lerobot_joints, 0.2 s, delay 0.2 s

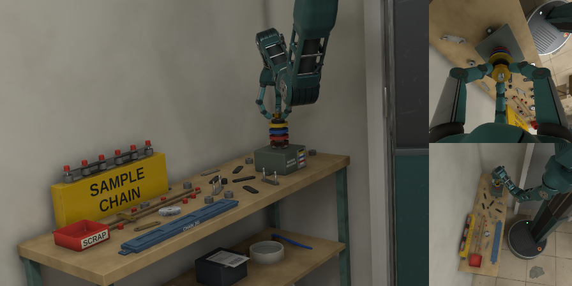R joints 64 26 96 -17 -85 -157, 262 -450 181, 0 0 -100, 2 100 0, 36, tips 0 -25 152, 23 13 152, -23 14 152. Torso joints 811. Base. Camera -13 1513 571, 23 -94 -23, -97 -22 -8
{"j1.pos": 64.2, "j2.pos": 25.8, "j3.pos": 96.1, "j4.pos": -17.0, "j5.pos": -85.3, "j6.pos": -157.4, "grip.pos": 24, "thumb_x.pos": 0.0, "thumb_y.pos": -25.0, "thumb_z.pos": 152.4, "index_x.pos": 22.9, "index_y.pos": 13.2, "index_z.pos": 152.3, "middle_x.pos": -23.4, "middle_y.pos": 13.5, "middle_z.pos": 152.0, "t1.pos": 811.0, "forward.pos": 0.0, "left.pos": 0.0, "turn_left.pos": 0.0}

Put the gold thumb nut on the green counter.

{"j1.pos": 64.2, "j2.pos": 25.8, "j3.pos": 96.1, "j4.pos": -17.0, "j5.pos": -85.3, "j6.pos": -157.4, "grip.pos": 21, "thumb_x.pos": 0.0, "thumb_y.pos": -25.3, "thumb_z.pos": 152.6, "index_x.pos": 23.4, "index_y.pos": 12.9, "index_z.pos": 152.4, "middle_x.pos": -16.8, "middle_y.pos": 10.0, "middle_z.pos": 152.2, "t1.pos": 811.0, "forward.pos": 0.1, "left.pos": 0.0, "turn_left.pos": 0.0}
